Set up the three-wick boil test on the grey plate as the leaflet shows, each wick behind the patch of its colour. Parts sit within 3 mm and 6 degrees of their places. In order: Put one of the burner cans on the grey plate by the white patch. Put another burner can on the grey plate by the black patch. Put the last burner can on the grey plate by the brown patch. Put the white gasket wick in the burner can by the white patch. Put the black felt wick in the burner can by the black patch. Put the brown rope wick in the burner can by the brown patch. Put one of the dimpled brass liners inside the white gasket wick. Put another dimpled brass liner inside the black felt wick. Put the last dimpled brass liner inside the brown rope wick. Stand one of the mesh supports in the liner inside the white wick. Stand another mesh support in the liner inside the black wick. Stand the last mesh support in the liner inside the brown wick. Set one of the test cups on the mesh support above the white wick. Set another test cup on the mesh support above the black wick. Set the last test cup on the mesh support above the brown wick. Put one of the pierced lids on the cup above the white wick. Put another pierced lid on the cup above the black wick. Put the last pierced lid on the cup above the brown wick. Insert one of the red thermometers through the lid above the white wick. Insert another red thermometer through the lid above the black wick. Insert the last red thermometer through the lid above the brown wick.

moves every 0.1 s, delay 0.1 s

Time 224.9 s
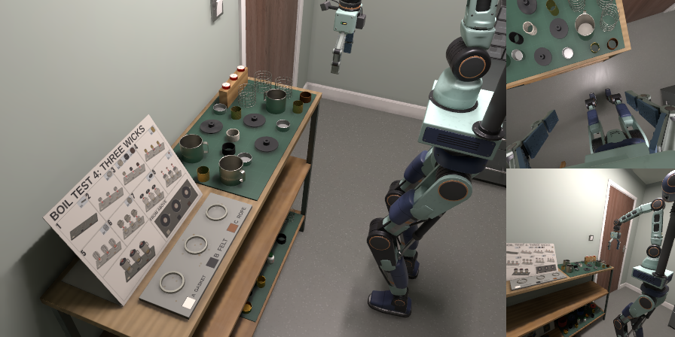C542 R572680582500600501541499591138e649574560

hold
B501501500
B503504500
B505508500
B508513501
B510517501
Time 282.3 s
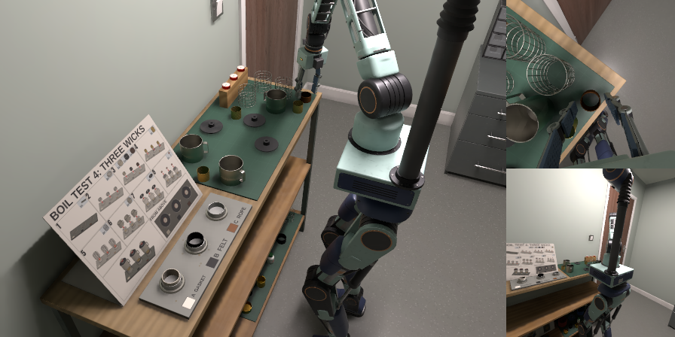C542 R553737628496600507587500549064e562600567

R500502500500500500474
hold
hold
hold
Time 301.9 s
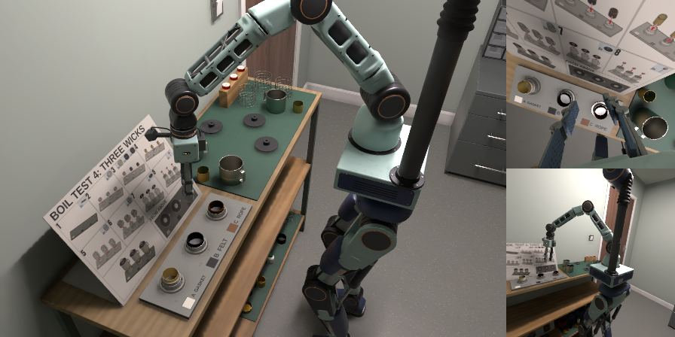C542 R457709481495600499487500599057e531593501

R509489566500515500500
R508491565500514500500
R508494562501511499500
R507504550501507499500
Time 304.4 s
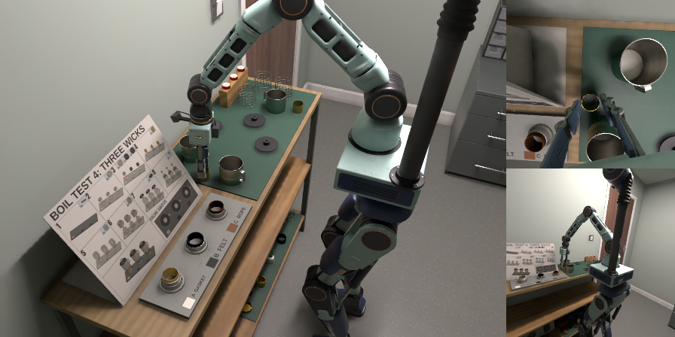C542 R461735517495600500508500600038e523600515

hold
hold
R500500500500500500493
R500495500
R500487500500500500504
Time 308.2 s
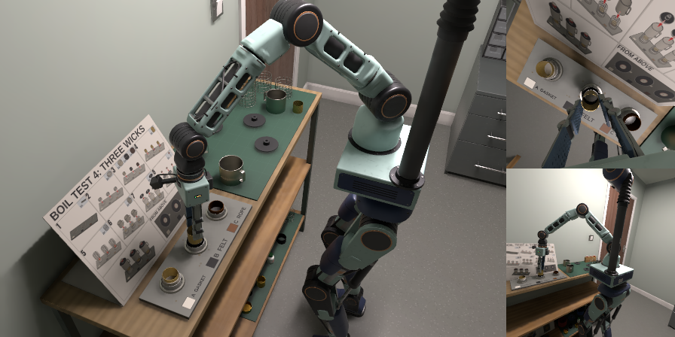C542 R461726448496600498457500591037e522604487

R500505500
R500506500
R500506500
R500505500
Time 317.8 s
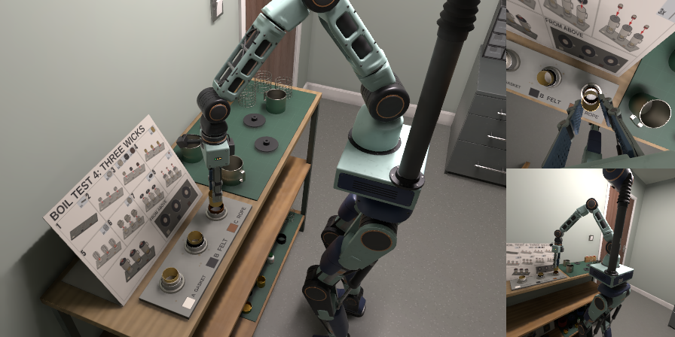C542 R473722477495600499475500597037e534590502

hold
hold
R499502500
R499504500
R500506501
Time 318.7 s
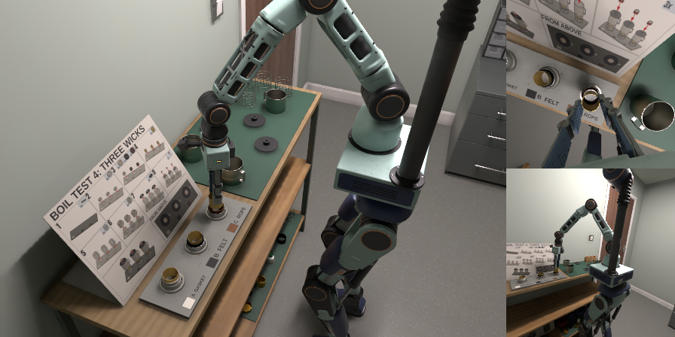C542 R473724478495600499475500597037e532592501

R500506500
R500505500
R500505500
R500505500
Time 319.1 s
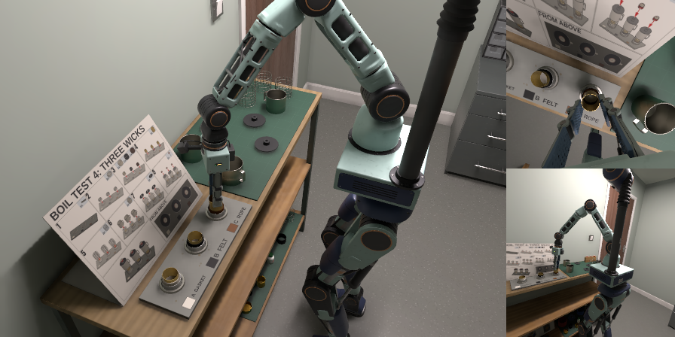C542 R473727478495600499475500597037e531593501

R500505500
R500505500
R500506500
R500506500
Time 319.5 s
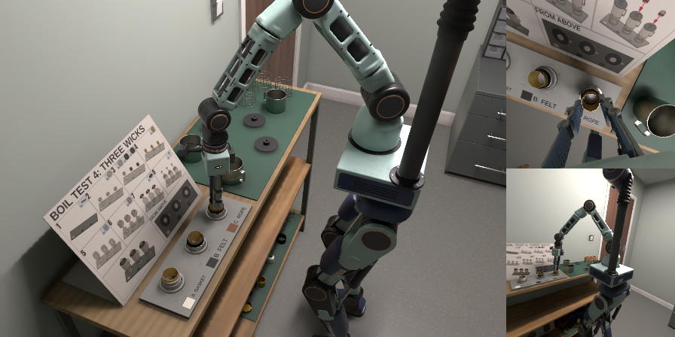C542 R473729477495600499475500597037e530594501

R500505500
R500505500
R500505500
hold
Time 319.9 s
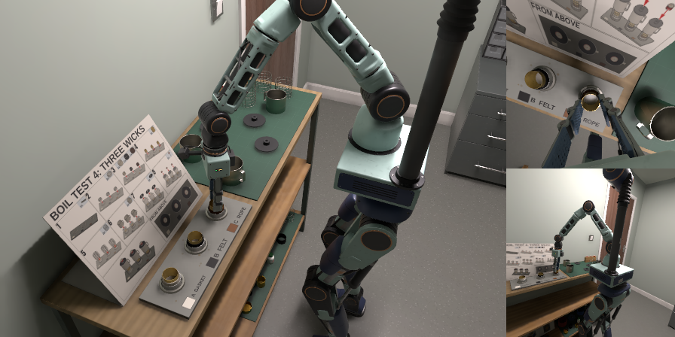C542 R473732477495600499475500597037e528595500

hold
hold
R500500500500500500512
hold
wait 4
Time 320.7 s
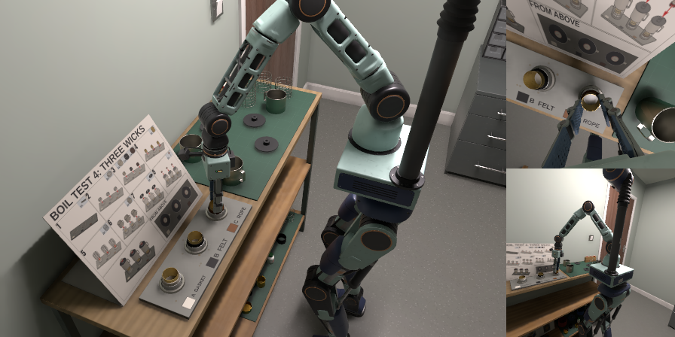C542 R473732477495600499475500597039e528595500

hold
hold
R500496500
R500487501
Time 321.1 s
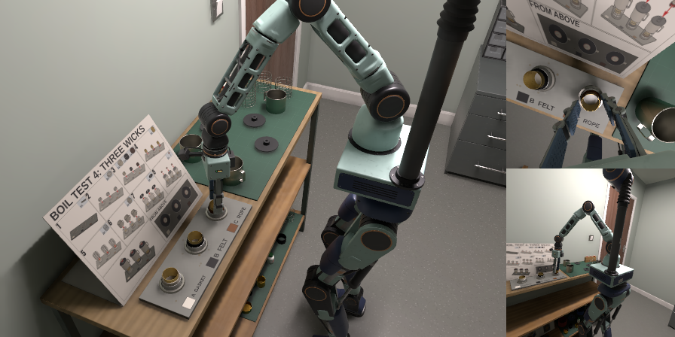C542 R473732477495600499475500597050e529595500

R501479509500501500503
R503475523500502500500
R506478540500504501521
R509484555499508501500
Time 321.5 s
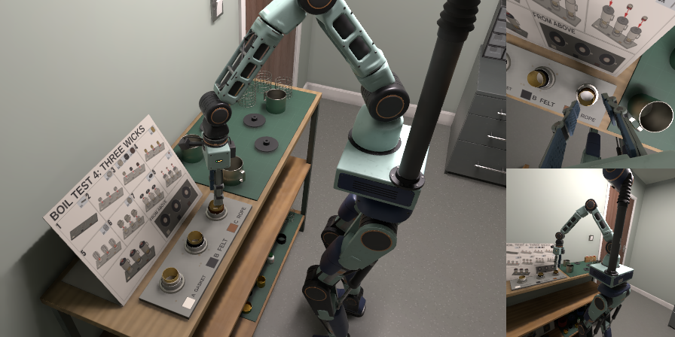C542 R474722487494600499478500598058e536589506

R510491564499512501530
R510495567500515501500
R510496567501517502500
R510496568501519502500
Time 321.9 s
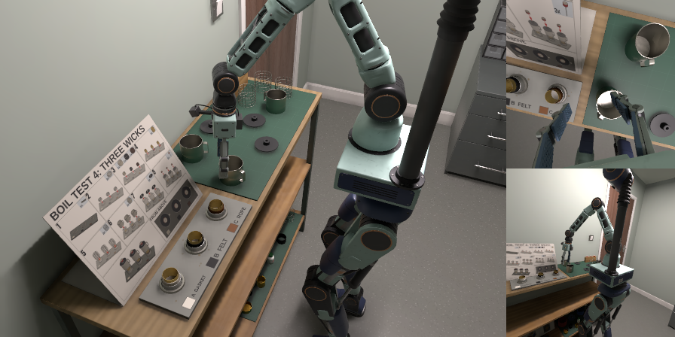C542 R478719512492600499496500600088e544585516

R511496569501519502500
R510496568501519502500
R510497567501518502500
R510497568501518502500
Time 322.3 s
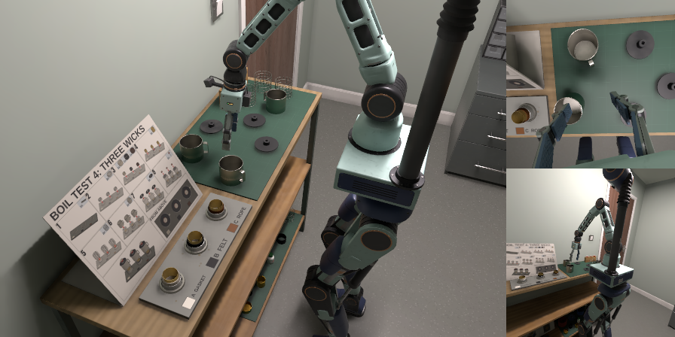C542 R483717541489599502524500597088e548584524

R510496568501519502500
R510496568502519502500
R510496567502518502500
R511497568502519502500
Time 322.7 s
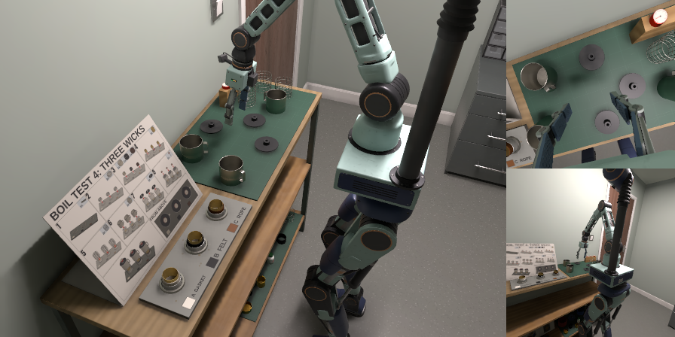C542 R487716571487599507550501587088e549586533

R511496569502519502500
R510496569503518502500
R510498566503515502500
R510501565502512501500
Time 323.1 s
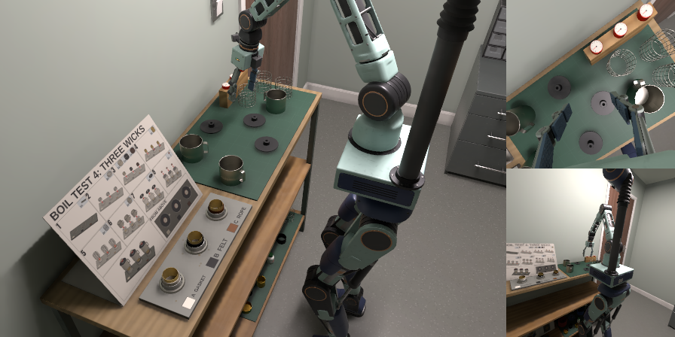C542 R492714604487598513573500568088e547591544

R509508555501508501500
R506516542501505501500
R504520526
R501519511
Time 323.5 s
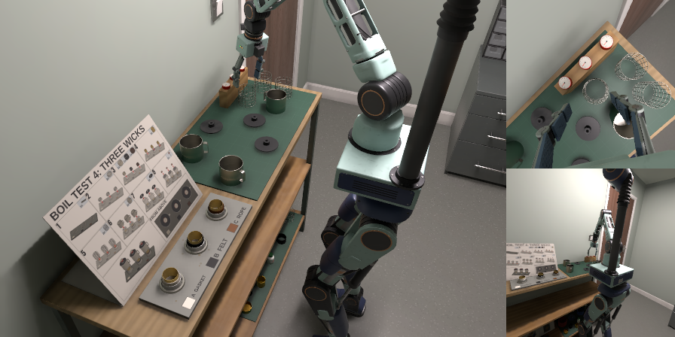C542 R496719622488598514579501562088e545599555

R499513501
R500505498501500500500
R500501499
hold
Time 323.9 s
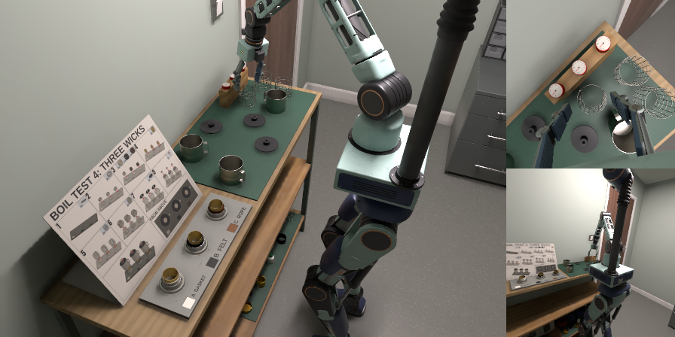C542 R496723624488598515579500562088e544601556

hold
R499504502
R498508504
R499515504
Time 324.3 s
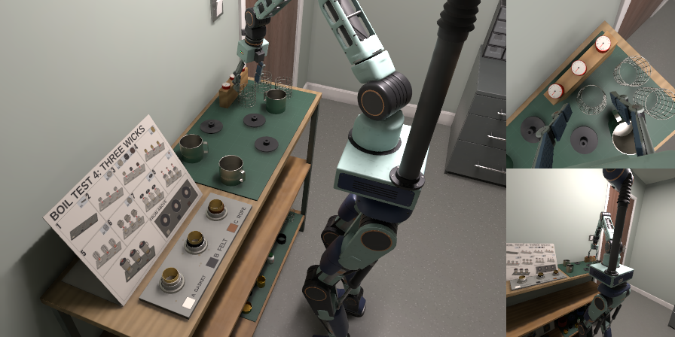C542 R495725624488598515579500562088e543602557

R500518501
R500516500
R500510500
R500505500
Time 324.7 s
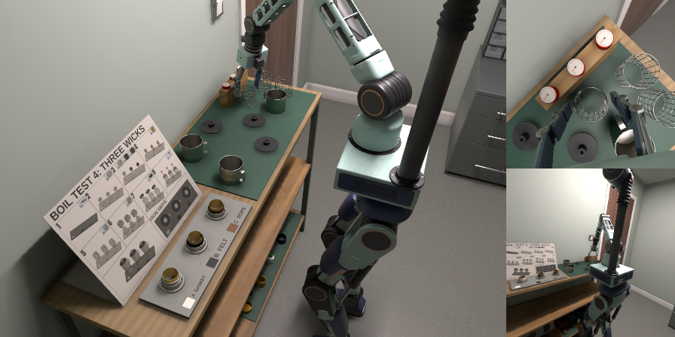C542 R495731625488598515579500562088e542606560

R500502500500500500474
hold
hold
hold
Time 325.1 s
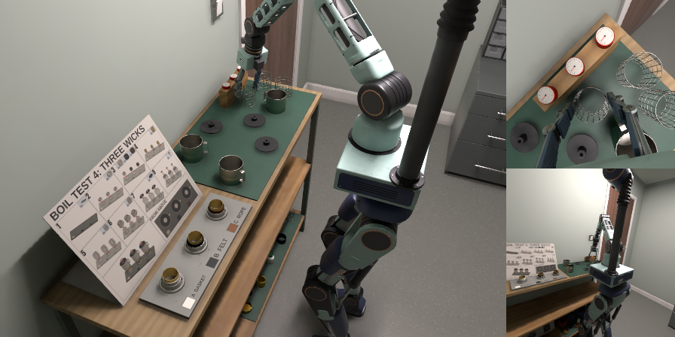C542 R495732625488598515579500562069e542606560

hold
hold
R500499500500500500493
R500492500500500500504
R500482500
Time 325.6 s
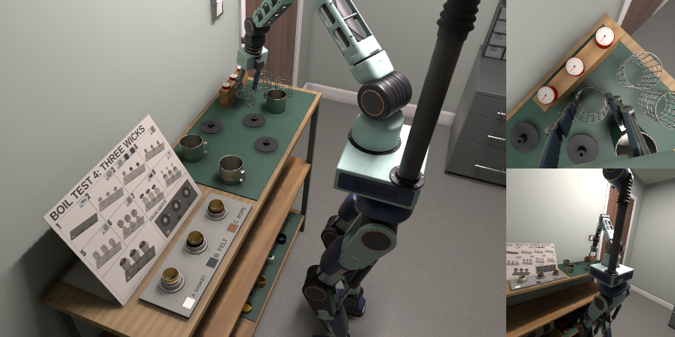C542 R495731625488598515579500562068e542605559

R500469499
R500461495
R499465481500499500500
R498475464500498500500
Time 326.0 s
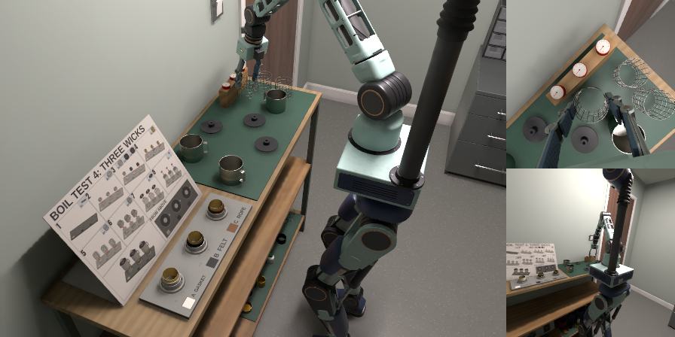C542 R495718623487598516579500562068e546597553

R496485447500496499500
R496492437500493499500
R495497434500490499500
R494499433499488499500
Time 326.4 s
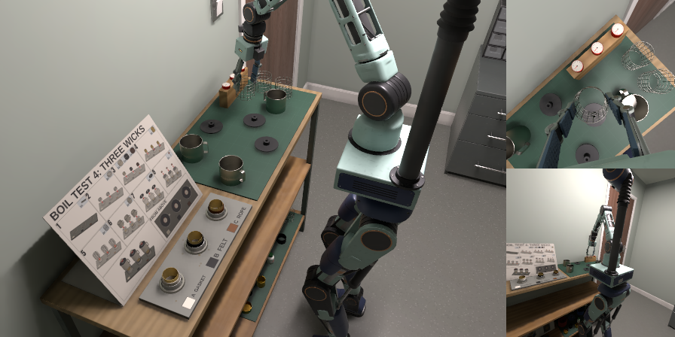C542 R493712600486598516573500568068e550587537

R493500432499486500500
R492500432499484500500
R492499433499484499500
R490499433499483499500
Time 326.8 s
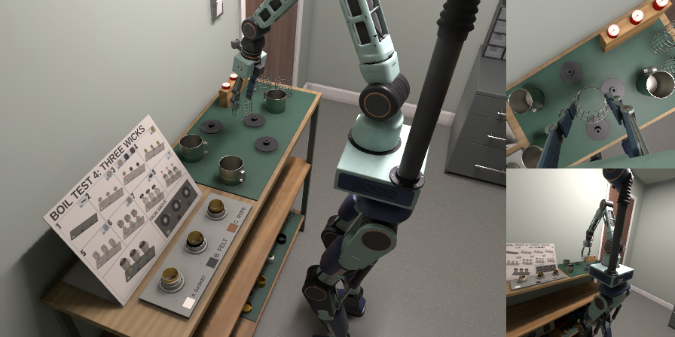C542 R490712570483598512557500582068e554581526

R489499434499483500500
R489499434499484500500
R488500433499484500500
R487500433499484500500
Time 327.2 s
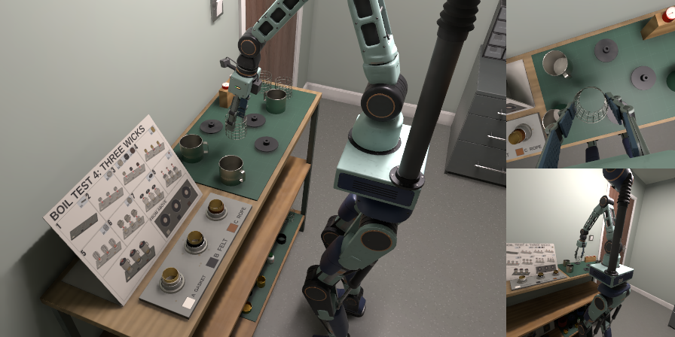C542 R486711541481598508535499594068e556579517

R486500434499483500500
R485499433499483500500
R485499434499484500500
R484499435499484500500
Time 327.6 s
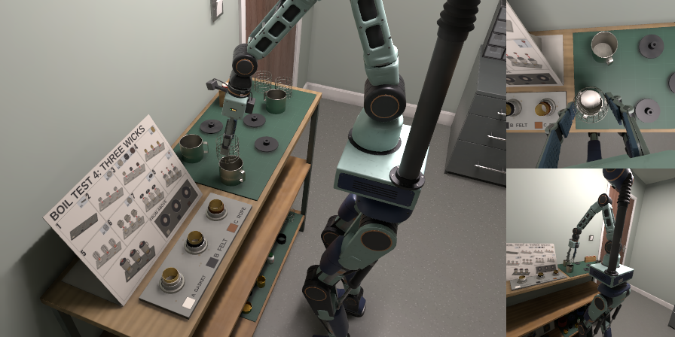C542 R479711512480598503511499599068e553580510

R482499435499484500500
R482500436499484500500
R481500435499483501500
R480499435499483501500
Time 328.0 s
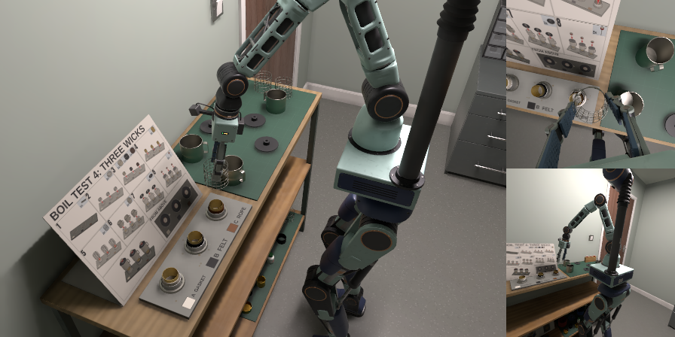C542 R472711484481598497486500599068e545583503

R479499436500484500500
R479499437500484500500
R478500436499484501500
R477500436499486501500
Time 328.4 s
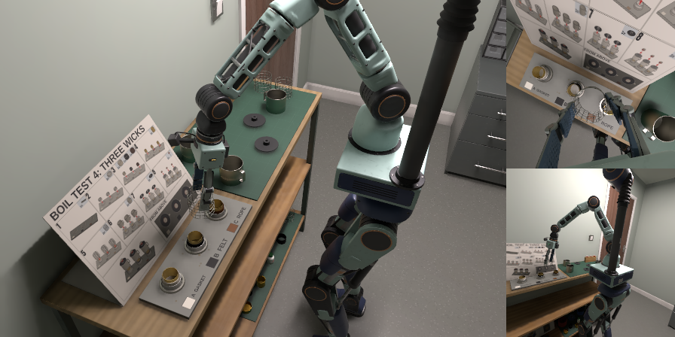C542 R463711456482598493462499593068e535591494

R476500437499489501500
R475502438499491501500
R477507445499494501500
R481514454499496501500
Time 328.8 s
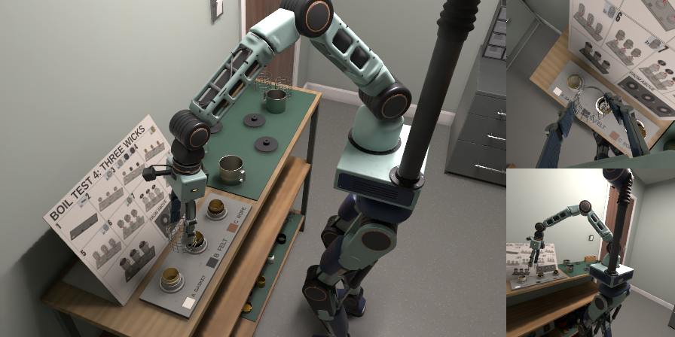C542 R452711428484598491448500585068e524604482

R488524471
R493530487
R497527498499500501500
R499518501
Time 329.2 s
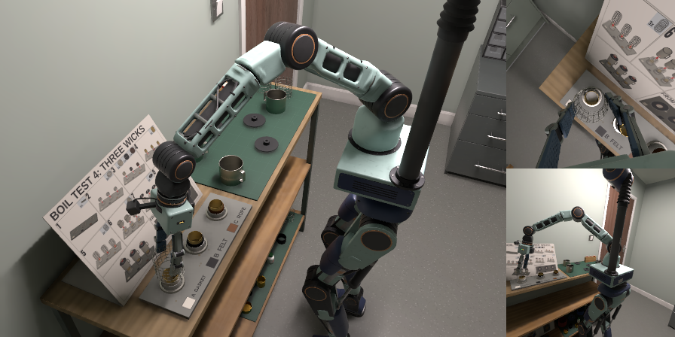C542 R448722417484598490446500584068e518614476

R500509501
hold
hold
R501500500
R501502500
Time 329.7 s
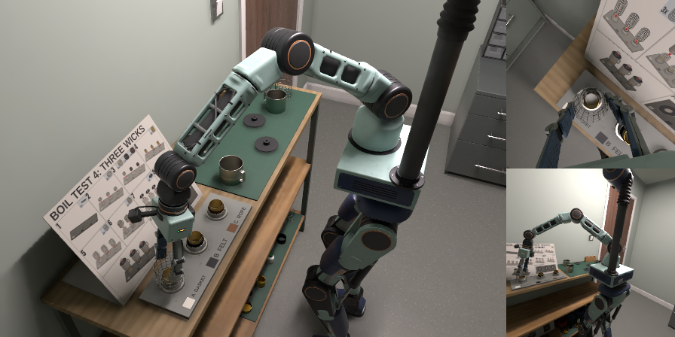C542 R447725418483598489446500584068e518615475

R501505500
R501506500
R500506500
R500506500
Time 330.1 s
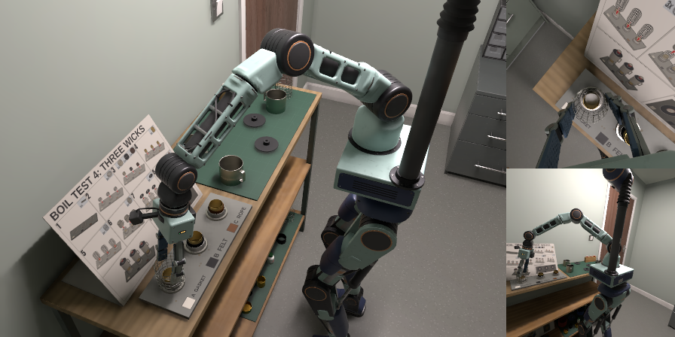C542 R448727418483598489446500584068e517616475

R500506500
R500506500
R500505500
R500503500
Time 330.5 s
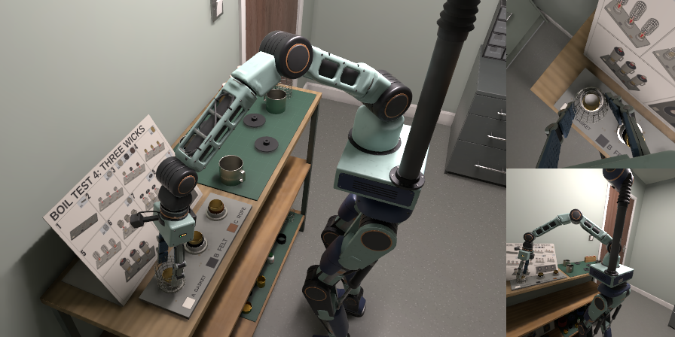C542 R448730417483598489446500584068e517617474

hold
hold
R500500500
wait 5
R500500500500500500512
hold
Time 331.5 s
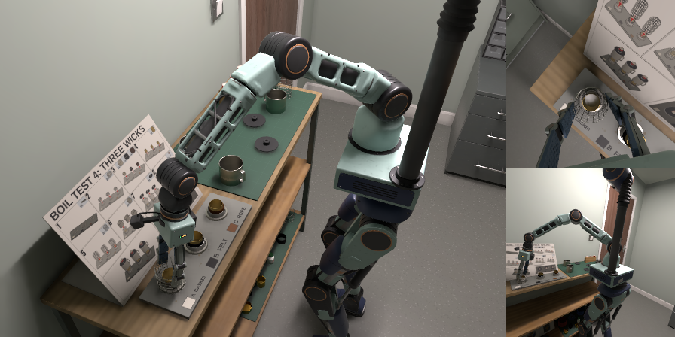C542 R448730417483598489446500584070e517617474

hold
hold
R500496500
R500488500
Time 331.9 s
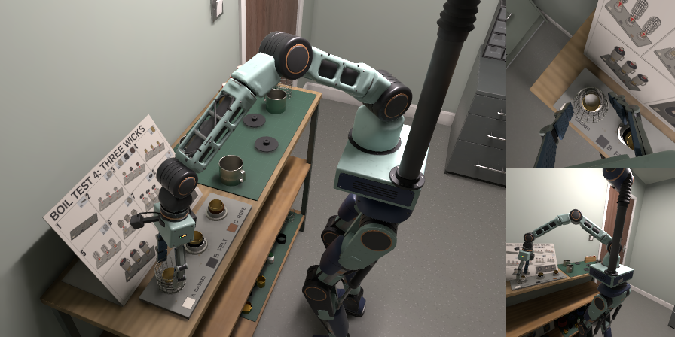C542 R448729417483598489446500584081e517617475

R501478503
R502470509
R506471522500501500503
R511478540500502500500
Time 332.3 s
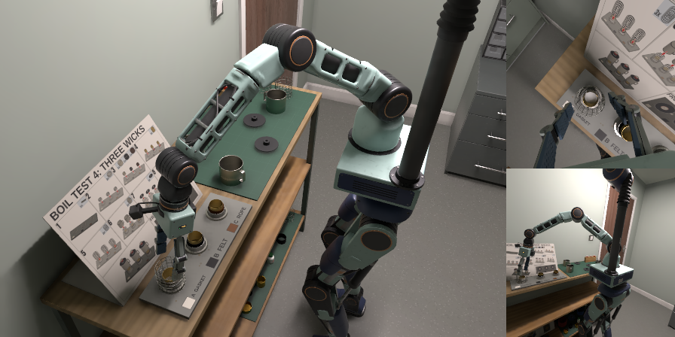C542 R449720420483598489446500584081e521609479

R514487555500504500506
R516494563500507499500
R518498564500509499500
R518499565501511499500
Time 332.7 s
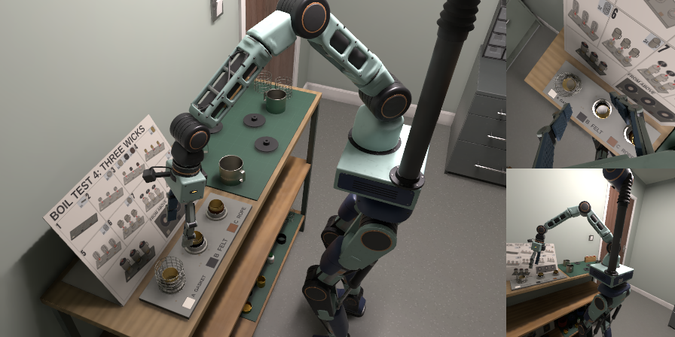C542 R455715444482598490453500588087e529595493

R518499565501513499500
R517500564501515499500
R517500565501515499500
R517499564501515500500
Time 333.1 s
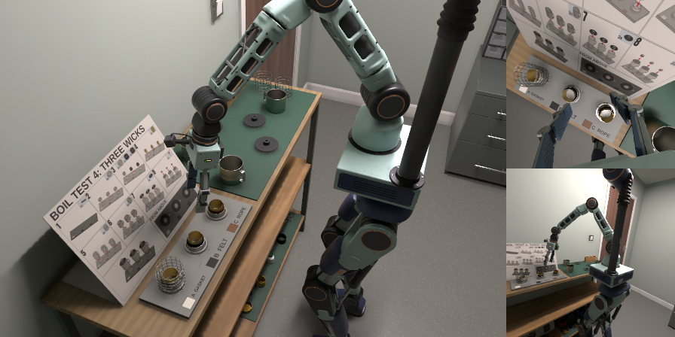C542 R463715473481598494472500596087e539587503

R517499564500516500500
R517500564500516499500
R517500566501515499500
R517499565501515499500
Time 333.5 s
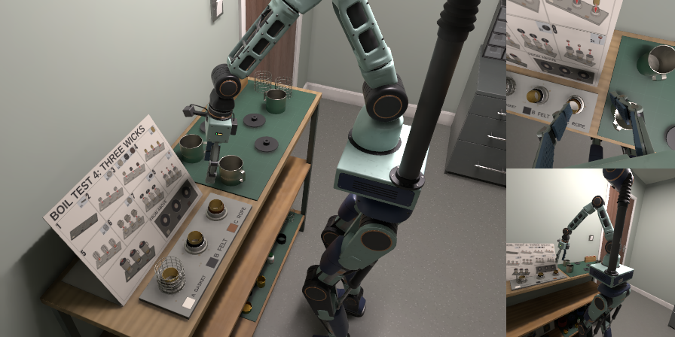C542 R470714501480598498495501600087e546583511

R517499564501516499500
R518500565501516500500
R517500565500515500500
R518499566500515500500
